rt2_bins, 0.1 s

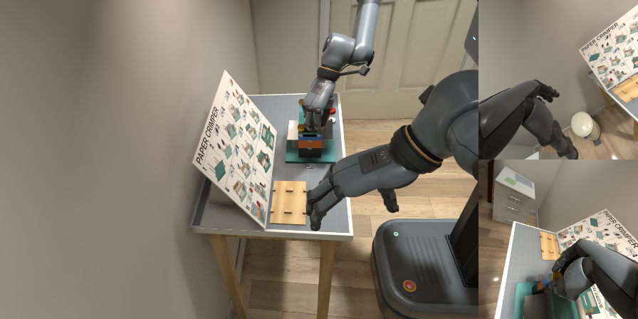R 494 -41 944, -1 0 -100, 61 79 -1, 17, tips 17 29 123, 25 61 125, 6 63 125, -13 42 57. L 479 427 1158, 0 0 -100, -100 -1 0, 96, tips 17 13 122, 29 -106 123, 6 -107 125, -18 -107 121. Base. Camera 564 773 1609, 17 -70 -69, -99 -10 -14

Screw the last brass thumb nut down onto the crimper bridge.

0 129 128 128 128 128 89 250 128 128 128 128 128 128 128 128 128 128 128 128 128 128 128 128 128 128 0 128 128 128 128 128 128 128 128 128 128 128 128 128 128 128
